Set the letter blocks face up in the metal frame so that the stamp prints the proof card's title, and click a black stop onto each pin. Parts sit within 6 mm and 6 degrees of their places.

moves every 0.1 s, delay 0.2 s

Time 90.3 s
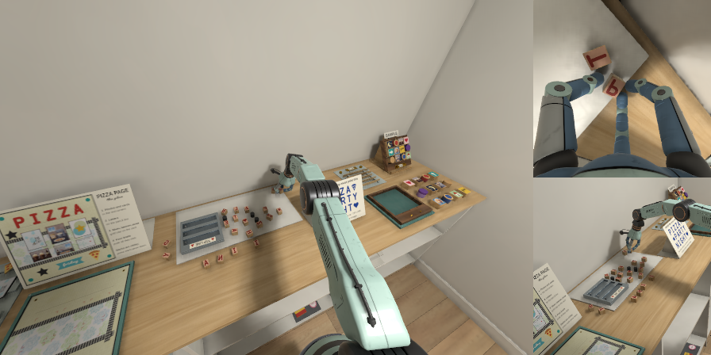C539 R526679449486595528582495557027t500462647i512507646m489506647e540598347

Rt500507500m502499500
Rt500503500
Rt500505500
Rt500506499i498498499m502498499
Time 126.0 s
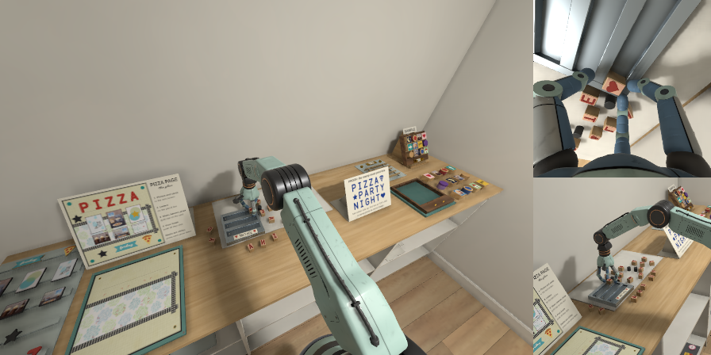C539 R481676409499600501465499594036t500453646i513509646m486508647e512577336

Rt500502500m501499500
Rt500501500
hold
hold
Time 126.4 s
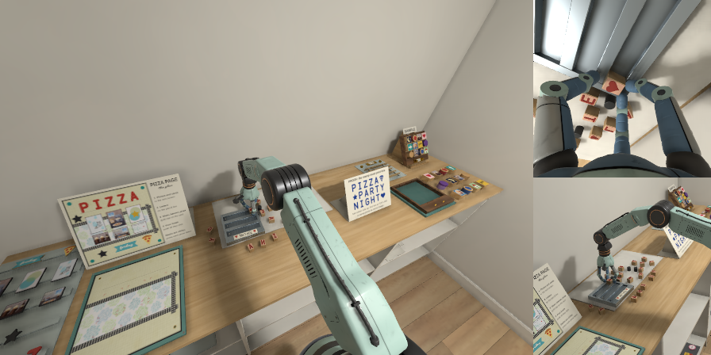C539 R481676409499600501465499594032t500457647i512507647m488507647e512577336

R500494500
R502488500500501500500
R511488499500509500500
R522492499500518500500
R536495499499529501500
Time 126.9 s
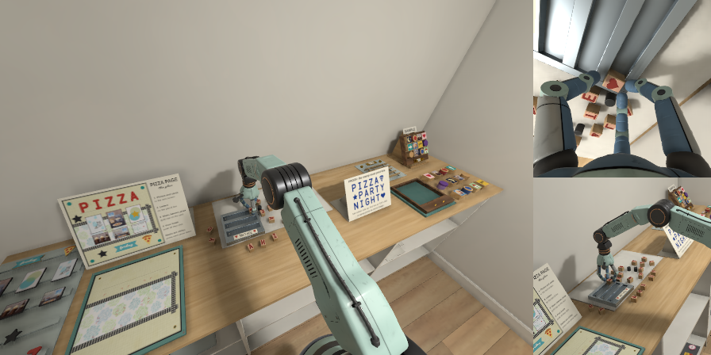C539 R482672409499600501467499594031t500457647i512507647m488507647e514574335

R547496499499539501500
R555498498499546500500
R558500497499549500500
R560500498499550500500
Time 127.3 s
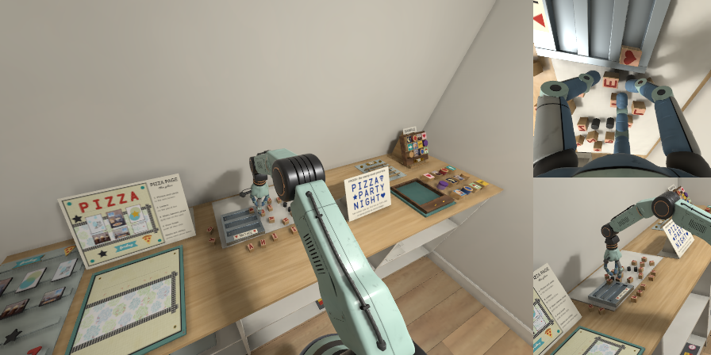C539 R499670409499600501516499599031t500457647i512507647m488507647e523566335

R560500498499550499500
R560500497499550499500
R560500498499550500500
R560500498499550500500
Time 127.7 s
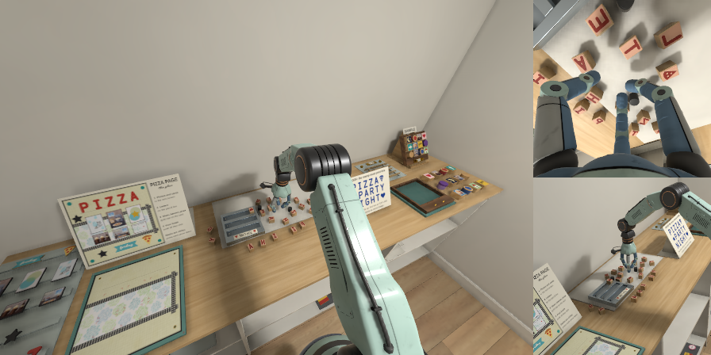C539 R522670407499600500573500568031t500457647i512507647m488507647e533561335

R560500498499551499500
R554502498499546499500
R546505498500539499500
R534506498500529499500
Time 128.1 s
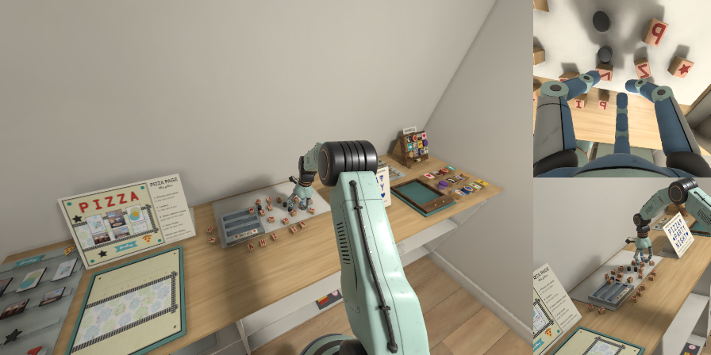C539 R551671406499600500600501491031t500457647i512507647m488507647e549559335

R522506499500519499500
R511504500500510500500
hold
R501500499
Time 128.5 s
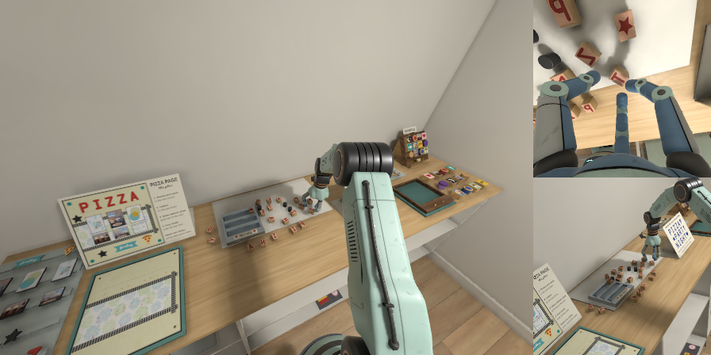C539 R564673405499600500589500454031t500457647i512507647m488507647e554561335

hold
R500500500
hold
hold
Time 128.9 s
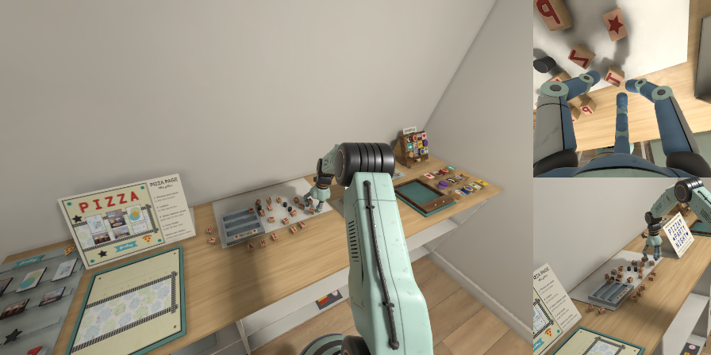C539 R565673405499600500588501453031t500457647i512507647m488507647e554560335

hold
R501504500500501499500
R501508500
R501511500
R500511500
R500509500
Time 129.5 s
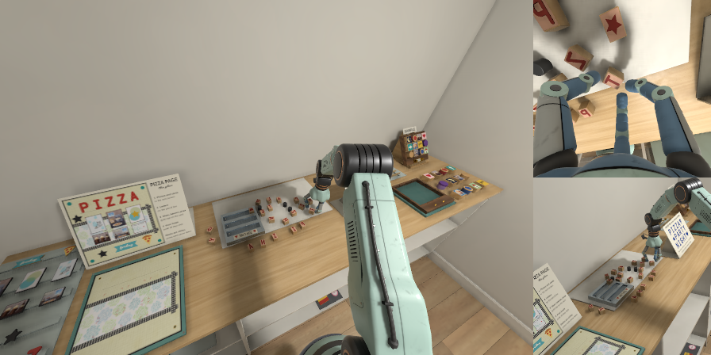C539 R565675405500600500588500452031t500457647i512507647m488507647e554561336

R500506500
R500503500
hold
hold
